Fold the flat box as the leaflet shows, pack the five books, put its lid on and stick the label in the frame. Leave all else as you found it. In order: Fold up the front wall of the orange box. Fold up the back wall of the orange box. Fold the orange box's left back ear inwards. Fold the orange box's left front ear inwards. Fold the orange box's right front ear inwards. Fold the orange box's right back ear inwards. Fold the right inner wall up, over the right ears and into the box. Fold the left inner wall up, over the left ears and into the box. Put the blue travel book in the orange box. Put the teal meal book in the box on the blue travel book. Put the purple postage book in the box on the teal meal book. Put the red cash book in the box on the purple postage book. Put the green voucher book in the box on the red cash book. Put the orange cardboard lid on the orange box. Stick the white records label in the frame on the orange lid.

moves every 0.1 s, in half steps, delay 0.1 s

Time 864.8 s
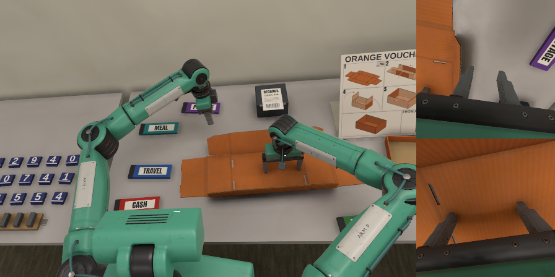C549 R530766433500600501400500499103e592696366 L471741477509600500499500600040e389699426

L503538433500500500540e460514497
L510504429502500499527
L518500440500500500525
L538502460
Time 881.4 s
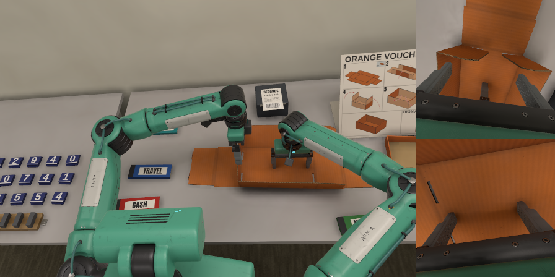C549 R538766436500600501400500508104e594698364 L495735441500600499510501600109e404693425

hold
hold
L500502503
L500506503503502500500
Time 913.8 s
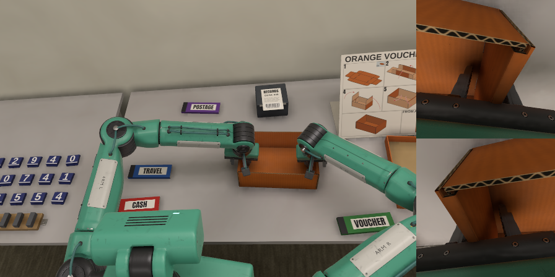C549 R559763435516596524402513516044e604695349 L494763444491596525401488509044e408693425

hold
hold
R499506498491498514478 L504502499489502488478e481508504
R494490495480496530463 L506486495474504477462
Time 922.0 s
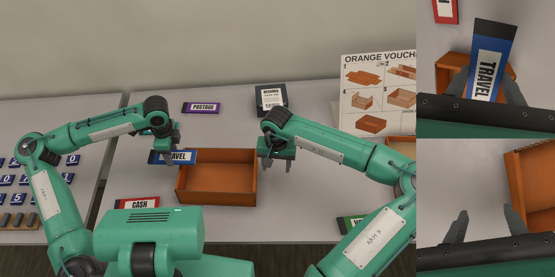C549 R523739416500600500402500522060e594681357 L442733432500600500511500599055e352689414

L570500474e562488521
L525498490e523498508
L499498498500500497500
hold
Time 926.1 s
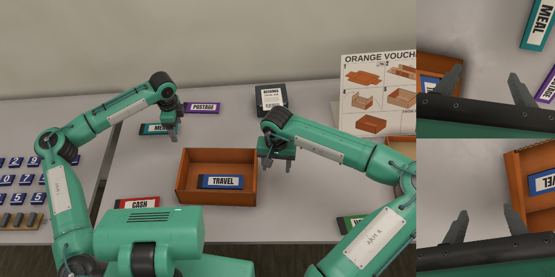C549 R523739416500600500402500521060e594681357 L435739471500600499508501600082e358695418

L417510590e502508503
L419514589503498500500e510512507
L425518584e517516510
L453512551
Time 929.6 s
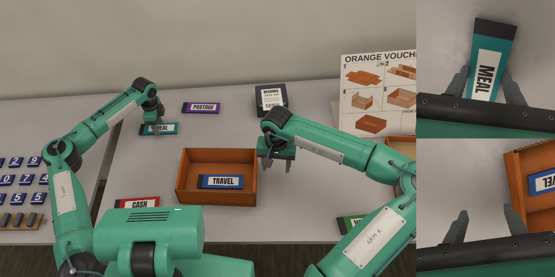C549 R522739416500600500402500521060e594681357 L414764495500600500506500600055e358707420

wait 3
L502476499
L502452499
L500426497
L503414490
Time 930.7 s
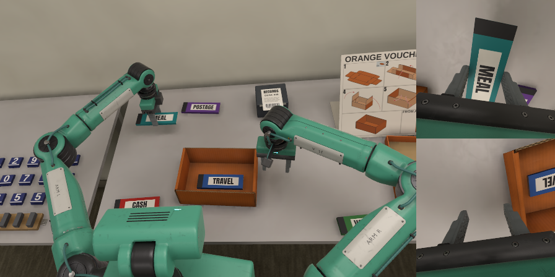C549 R522739416500600500402500521060e594681357 L419742487500600501507499600055e356697418

L572466391497502500500e499482496
L572474388e507484500
L574482387e511486502
L575488386499502498500e522486506
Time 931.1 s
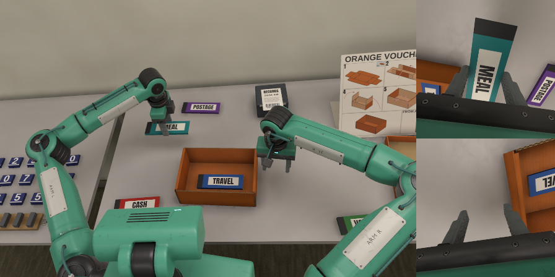C549 R522739416500600500402500521060e594681357 L434735465499600500508500600055e355692416

L575492386e529488509
L577496388e538486512
L575498386497502500500
L570500395
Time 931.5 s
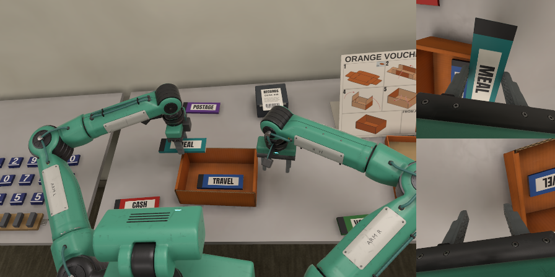C549 R522739416500600500402500521060e594681357 L451733438500600501509499600055e362687418

L544500431
hold
hold
hold
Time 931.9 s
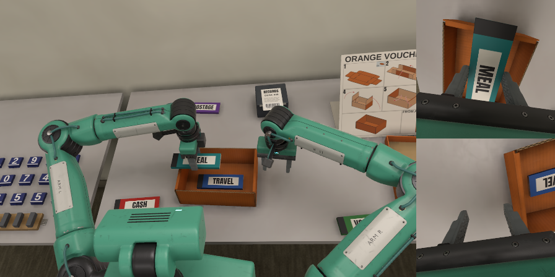C549 R523739416500600500402500521060e594681357 L459733427500600500510500600055e366686419

hold
L500498497
L528510494
L575528490e572506522
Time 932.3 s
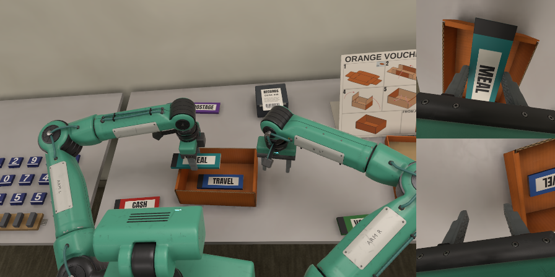C549 R523739416500600500402500521060e594681357 L459733427500600500510500600055e366687419

L592554490e588516525
L567576493e564530520
L531590495502500499500
L509592496
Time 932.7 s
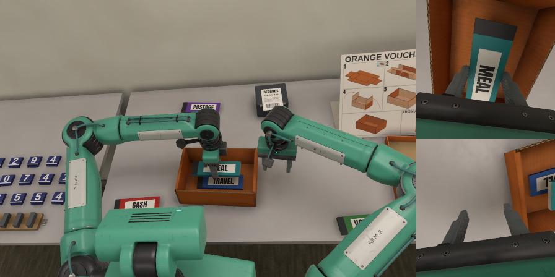C549 R523739416500600500402500522060e594681357 L475747426499600499510501600055e381690424

L500578497
L499548498
L498522497500500500517
hold
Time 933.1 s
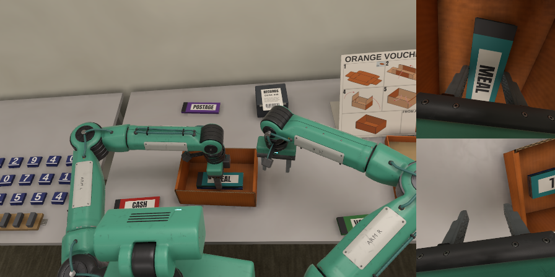C549 R523739416500600500402500521060e594681357 L476761425500600500510500600057e383698426

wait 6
L497498500
hold
hold
hold
L499454498e499474496
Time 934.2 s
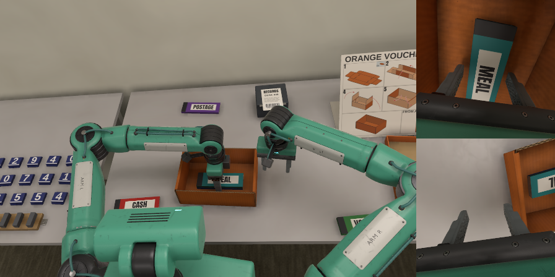C549 R523739416500600500402500521060e594681357 L475761425500600500510500600072e383699426

L499410498e499452491
L499388498e499444488
L495394506500498500500
L474414546500494500500
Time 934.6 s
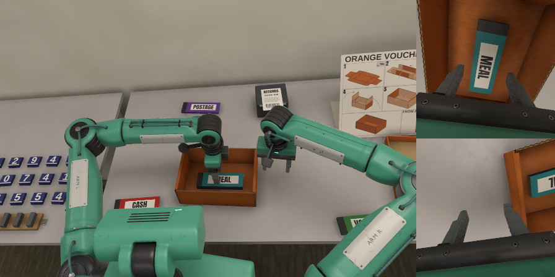C549 R523739416500600500402500521060e594681357 L475743425500600500510500600072e382688423

L451438585500488500500
L438448605500486500500
L440452598500486500500e473486490
L461466563e485488493
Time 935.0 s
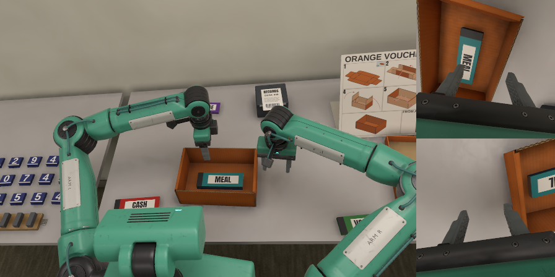C549 R523739416500600500402500521060e594681357 L467731440500600500503500600072e376686422

hold
hold
hold
hold
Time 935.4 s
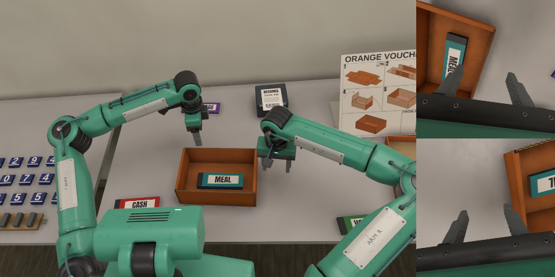C549 R523739416500600500402500521060e594681357 L462727448500600499499501600072e374684421

hold
L499498498 B504500500
B514501500
B527501501
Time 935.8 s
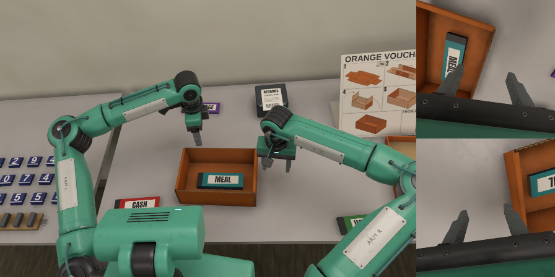C549 R523738417500600500402500521060e594681358 L462726449500600500499500600072e374684421

B537501501
B540501502
B535501501
B525501501
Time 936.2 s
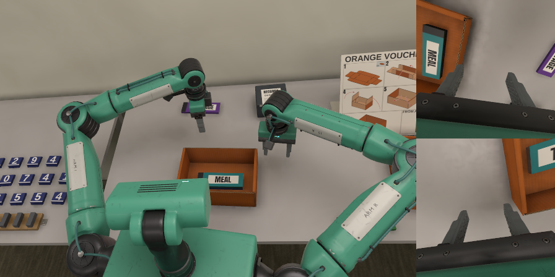C549 R525739433500600499402500521060e596681372 L465728466500600499499501600072e377685435

hold
hold
hold
hold
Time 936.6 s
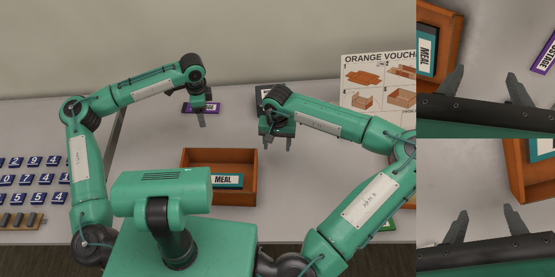C549 R525738436500600500402500521060e598681378 L465727469500600500499500600072e377684441

hold
hold
hold
hold
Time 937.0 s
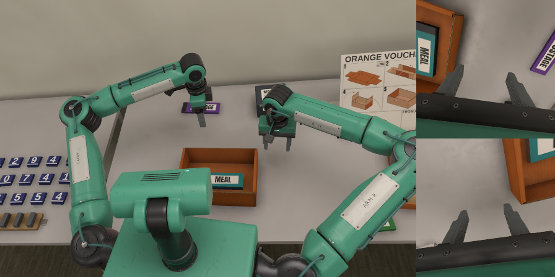C549 R526739437500600500402500521060e597681378 L465727469500600500499500600072e377684441

hold
hold
L491514546500504500503
L484530593500510500506
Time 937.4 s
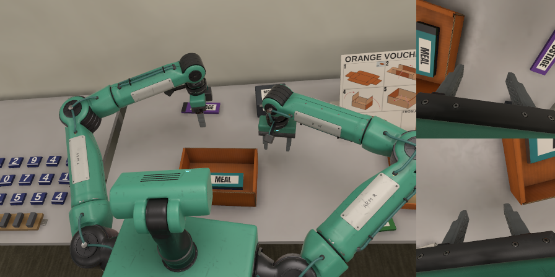C549 R526739437500600500402500521060e597681378 L465727470500600500499500600072e377684441

L481540613500510500500e528532514
L481540613502510499503e535528514
L482536612503512500500e547524513
L481536613503512500503
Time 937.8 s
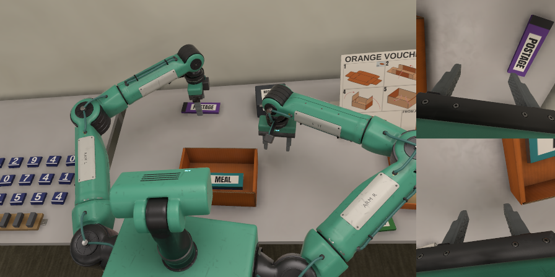C549 R526739437500600500402500521060e597681378 L461735494500600499507501600081e382690444

L481536613503510500500
L482536605502510499500
L488522565
hold
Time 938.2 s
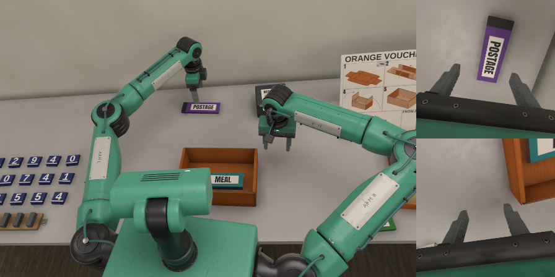C549 R526739437500600500402500521060e597681378 L458743517500600498514501599084e396697446

hold
L498496497503500500500
L498506501
L495544504
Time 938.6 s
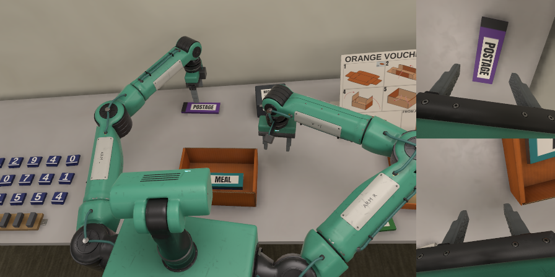C549 R526739437500600500402500521060e598681378 L458743518500600500514500599084e398697446

L492582503e495540504
L491588501e495542504
L497568500e501538502
L500546497e507530503
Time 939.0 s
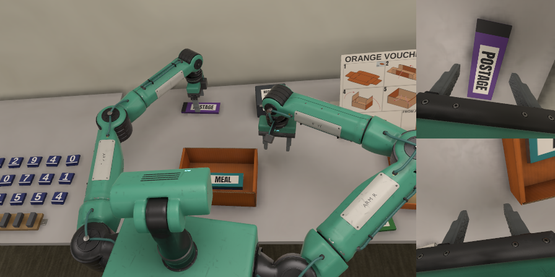C549 R526739437500600500402500521060e598681378 L457759519500600500514500599084e396704447

L500530497e508518501
L499514498
hold
hold
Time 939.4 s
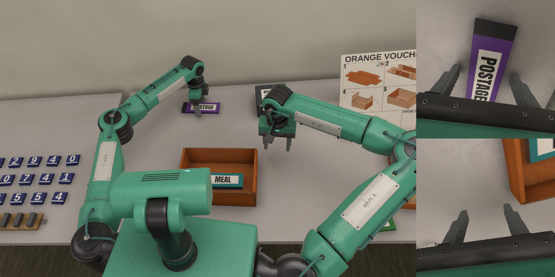C549 R526739437500600500402500521060e598681378 L457765519500600500514500599084e396707447

L498498497500500500465
hold
hold
hold
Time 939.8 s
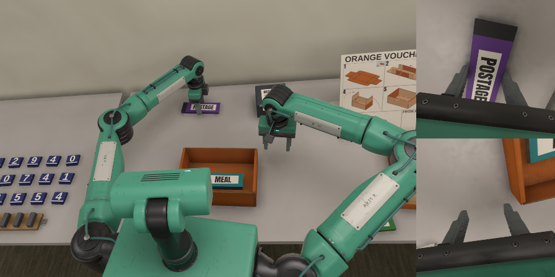C549 R526739437500600500402500521060e598681378 L457765519500600500514500599055e396707447

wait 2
L499476498
L499452498
L500426497
L500416490
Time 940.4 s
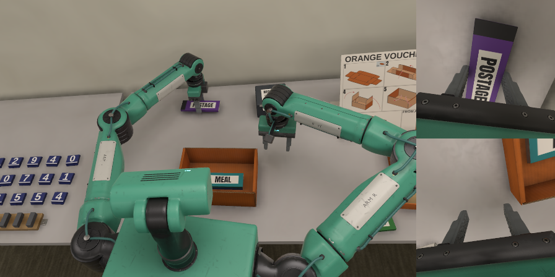C549 R526739437500600500402500521060e598681378 L457761519500600500514500599055e396706447

L501434447e466464495
L502460400e423472489
L500474377500498500500e416480487
L500478374e427486484
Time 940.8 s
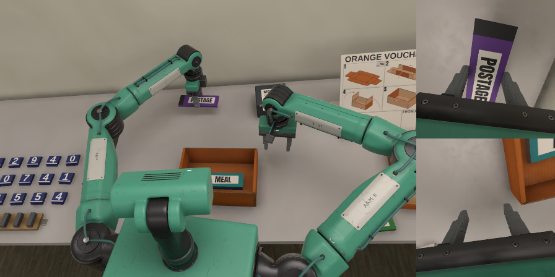C549 R526739437500600500402500521060e598681378 L457747509500600501514499599055e388698446

L503478374497498500500e442486485
L504478373e448484483
L503476374497498500500e459484485
L503476374e468484486
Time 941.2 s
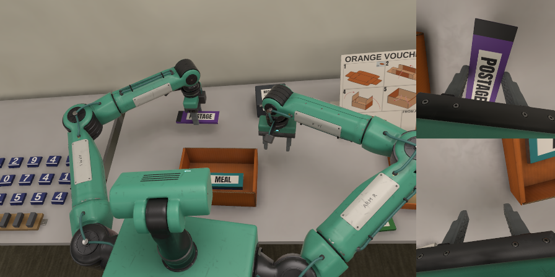C549 R526739437500600500402500521060e598681378 L458742479500600501513499599055e371693441

L503476374497498500500e473482487
L503476374e480484490
L503478374498498501500e489482491
L504478373498498501500e494478492
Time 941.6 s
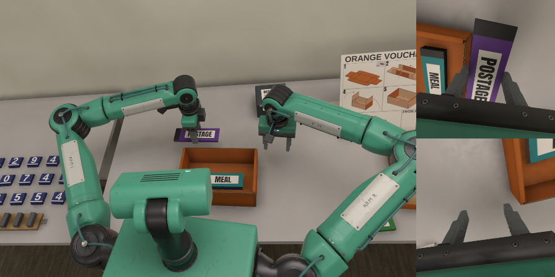C549 R526739437500600500402500521060e597681378 L458738453500600501512499599055e366688439

L503478374497498500500e500476493
L503476382497498500500e506476495
L501486423e506484498
Le503496500
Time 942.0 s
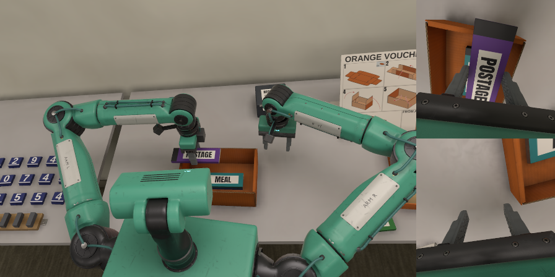C549 R526739437500600500402500521060e597681378 L458734431500600501510499599055e366684437

hold
L500498500
hold
hold
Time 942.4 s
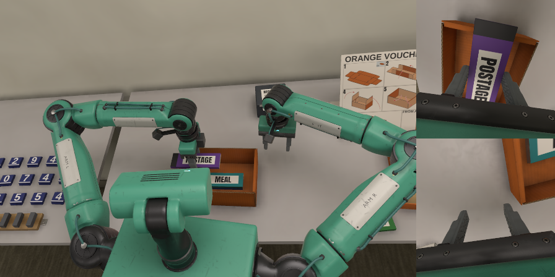C549 R526739437500600500402500521060e597681378 L459734427500600500510500599055e366683437

L500498497
L500498497
L500498497
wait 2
L548518495
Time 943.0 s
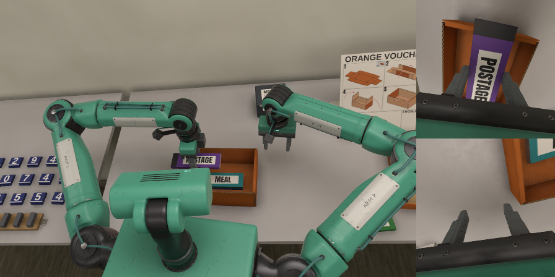C549 R526739437500600500402500521060e597681378 L459733427500600500510500599055e367683437

L592540490502502499500
L585564491
L549574492e551532520
L516580495e525538514
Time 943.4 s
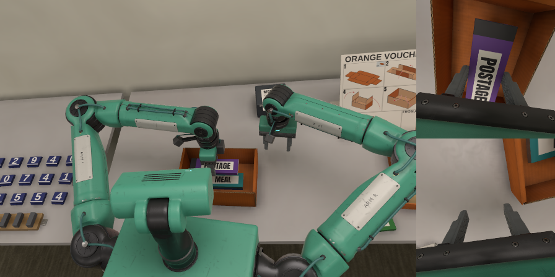C549 R526739437500600500402500521060e598681378 L475746426500600500511500599055e383687443

L503576498e511542512
L499556498500500500500e506532508
L499530498500500500517
L499512498
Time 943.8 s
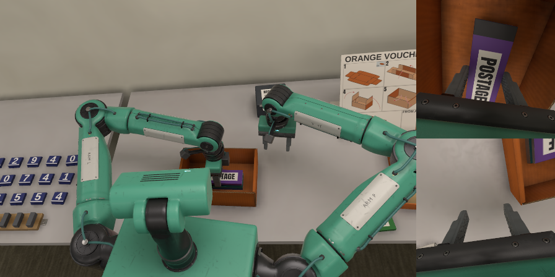C549 R526739437500600500402500521060e597681378 L475758425500600500511500599056e385693444

hold
hold
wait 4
L497498500
hold
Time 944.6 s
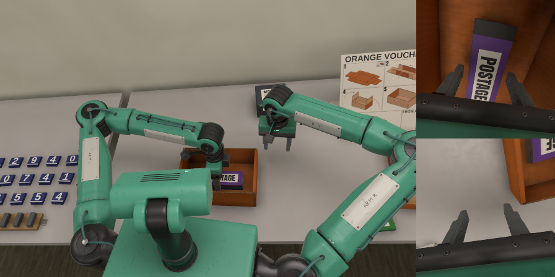C549 R526739437500600500402500521060e598681378 L475759425500600500511500599072e385694445

hold
hold
L499460498
L499420498
L499402498
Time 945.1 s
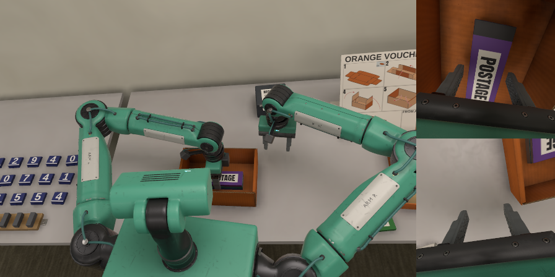C549 R526739437500600500402500521060e598681378 L475756426500600500511500599072e384693444

L499412498e498456487
L499444498
L499480498
hold
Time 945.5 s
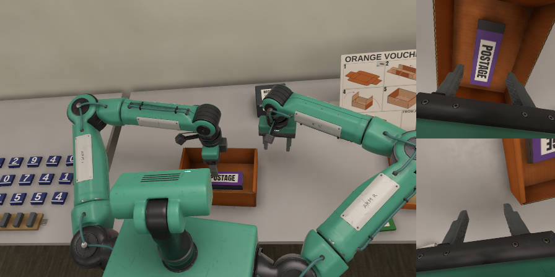C549 R526739437500600500402500521060e597681378 L475739425500600500511500599072e383684442

hold
hold
hold
R499494498 L499494498
R499482498e500486503 L499482498e500486500
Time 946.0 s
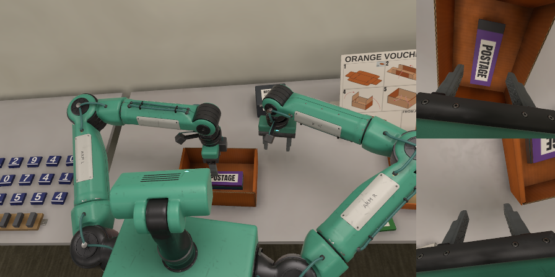C549 R526739437500600500402500521060e597681378 L475739426500600500511500599072e383684442

R499466498e500468503 L499466498e500468500
R498452497e500458503 L498452497e500458500
R498444497e497456502 L498444497e500456500
R499450498e497458502 L497450500e500460500
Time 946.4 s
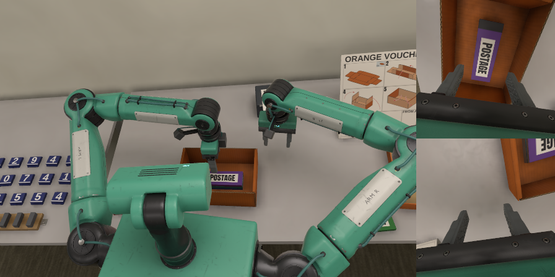C549 R526732437500600500402500521060e597675378 L475732425500600500511500599072e383677442

R499458498e498460504 L498458501e500462500
R499458498e498462504 L499460498e501462502
R499458498e498460504 L499458498e501462502
R499464498e498462504 L498464497e501464502
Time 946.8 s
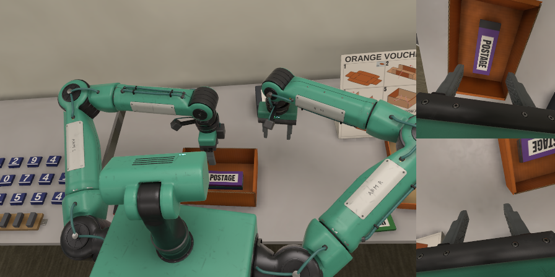C549 R526722437500600500402500521060e597666378 L475722426500600500511500599072e383668441

R499476498e499470506 L499476498e501472502
hold
hold
hold
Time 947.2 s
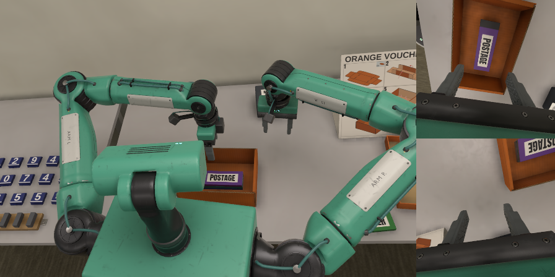C549 R526717437500600500402500521060e597659378 L475717426500600500511500599072e383662442

hold
L498498497
B497501503
B488502511
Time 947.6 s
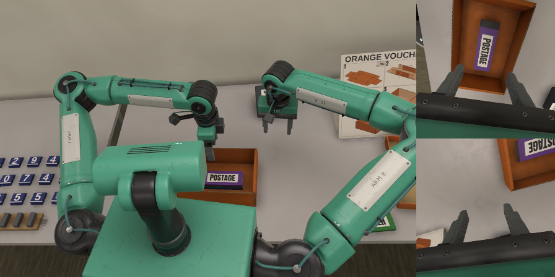C549 R526717437500600500402500521060e597660378 L475717426500600500511500599072e383662441

B475505523
B461507536
B450509546
B443509552
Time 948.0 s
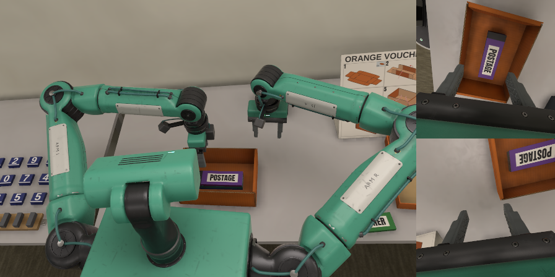C549 R515718432499600499401499515060e590660378 L465718418500600500505500600072e372662428

B440510554
B441510554
B446509550
B455507542
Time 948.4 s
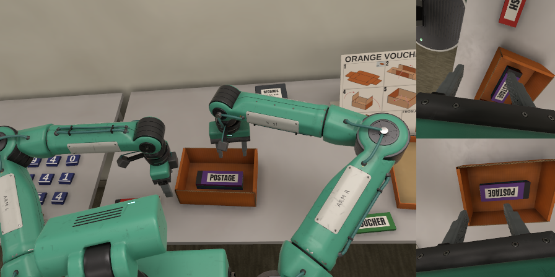C549 R487717415500600500400500499060e570660374 L440717393500600500489500599072e347662389

B466506531
B480504519
hold
hold
